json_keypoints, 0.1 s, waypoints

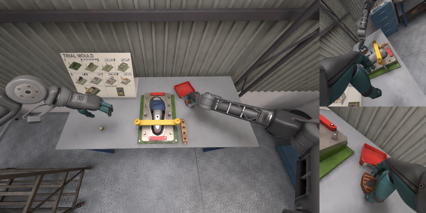R 592 -220 4, 0 0 -100, 100 6 0, 47, tips 15 15 124, 24 78 125, 6 77 125, -10 40 62. L 408 265 233, 0 0 -100, -19 98 0, 59, tips 15 -9 125, 24 -84 125, 6 -84 125, -10 -40 66. Base. Head 0 63. Camera 223 0 676, 45 0 -89, 0 -100 0
{"right": {"points": [592.9, -220.9, 123.5, 558.9, -222.4, 3.7, 625.9, -218.5, 3.4], "thumb": [15.2, 15.3, 124.1], "index": [23.9, 77.7, 125.2], "middle": [6.4, 77.4, 124.9], "ring": [-10.3, 40.4, 62.4]}, "left": {"points": [408.6, 264.5, 353.2, 400.9, 303.5, 233.2, 415.9, 225.7, 233.1], "thumb": [14.8, -9.5, 124.7], "index": [23.9, -83.7, 124.9], "middle": [6.0, -83.9, 125.3], "ring": [-10.1, -40.2, 66.0]}, "base": [0.0, 0.0, 0.000], "head": [-0.002, 1.103]}

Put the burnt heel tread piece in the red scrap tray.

{"right": {"points": [593.1, -220.5, 124.2, 566.6, -221.6, 4.3, 618.7, -218.6, 4.1], "thumb": [17.4, 44.4, 117.0], "index": [22.6, 63.6, 122.8], "middle": [6.3, 61.5, 120.9], "ring": [-10.3, 41.4, 57.3]}, "left": {"points": [408.4, 264.1, 353.1, 400.7, 303.1, 233.1, 415.7, 225.3, 233.0], "thumb": [14.8, -9.6, 124.7], "index": [23.8, -83.8, 124.9], "middle": [6.0, -84.0, 125.3], "ring": [-10.1, -40.2, 66.1]}, "base": [0.0, 0.2, 0.000], "head": [-0.017, 1.100]}
